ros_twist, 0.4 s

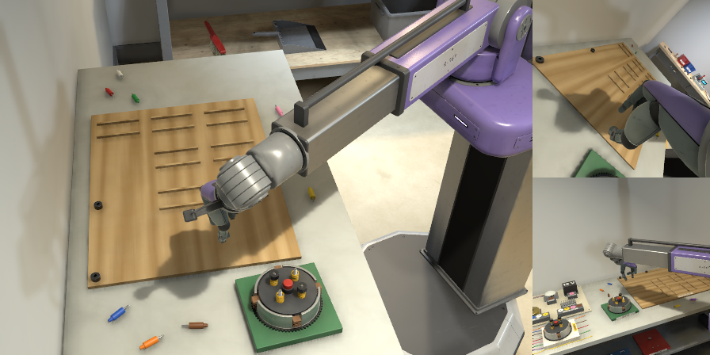R 719 136 986, -1 0 -100, -5 -100 0, 14, tips 15 24 122, 15 71 123, 6 36 86, -9 31 78, -18 32 70. Base. Camera 997 916 1847, -32 -67 -67, -90 43 0

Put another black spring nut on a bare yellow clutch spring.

twist: {linear: {x: 0.136, y: -0.234, z: 0.000}, angular: {x: 0.00, y: 0.00, z: 0.40}}
gripper: {position: 0.014}
thumb: {thumb_x: 0.000, thumb_y: 0.000, thumb_z: 0.000}
index: {index_x: 0.000, index_y: 0.000, index_z: 0.000}
middle: {middle_x: 0.000, middle_y: 0.000, middle_z: 0.000}
ring: {ring_x: 0.000, ring_y: 0.000, ring_z: 0.000}
little: {little_x: 0.000, little_y: 0.000, little_z: 0.000}
cmd_vel: {linear: {x: 0.000, y: 0.000}, angular: {z: 0.000}}
